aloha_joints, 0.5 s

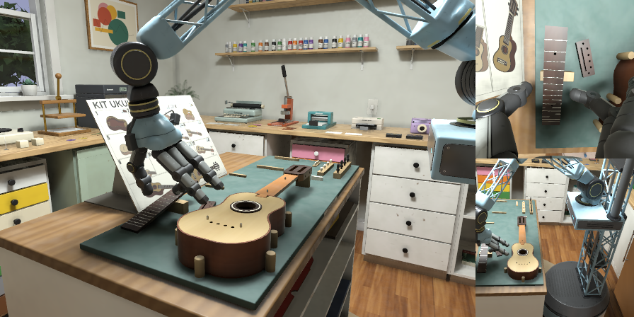R joints -19 50 21 85 -28 60 -128, 679 351 73, -5 -22 -98, -100 1 4, 66, tips 0 -54 176, 30 124 157, 0 36 163, -30 125 157. Torso joints 541. Base. Camera 197 908 307, 46 -86 -22, -88 -47 1
[-0.332, 0.879, 0.365, 1.488, -0.497, 1.048, -2.239, 0.43, 0.000, -0.054, 0.176, 0.030, 0.124, 0.157, 0.000, 0.036, 0.163, -0.030, 0.125, 0.157, 0.541, 0.000, 0.000, 0.000]

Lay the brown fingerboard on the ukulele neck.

[-0.333, 0.894, 0.361, 1.489, -0.504, 1.030, -2.235, 0.30, 0.000, -0.037, 0.164, 0.030, 0.123, 0.158, 0.000, 0.032, 0.159, -0.030, 0.124, 0.157, 0.541, 0.000, 0.000, 0.000]
